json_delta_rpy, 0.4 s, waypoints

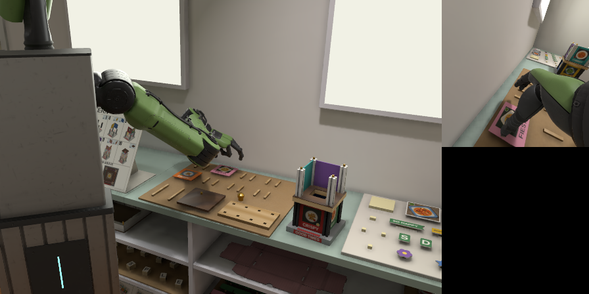R 399 -608 80, 21 -33 -92, -65 -75 12, 95, tips 15 -8 124, 24 102 125, 6 102 126, -10 40 66. Base. Camera -1027 -109 685, 89 -29 -35, -31 -95 1

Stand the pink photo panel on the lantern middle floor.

{"arm": {"position": {"x": 24.5, "y": -11.1, "z": -33.1}, "rotation": {"roll": 3.9, "pitch": -2.7, "yaw": -1.0}, "thumb": {"thumb_x": 0.1, "thumb_y": 0.8, "thumb_z": 0.4}, "index": {"index_x": -0.1, "index_y": 0.0, "index_z": 0.0}, "middle": {"middle_x": 0.0, "middle_y": 0.2, "middle_z": 0.0}, "ring": {"ring_x": 0.0, "ring_y": -0.1, "ring_z": -0.5}}}
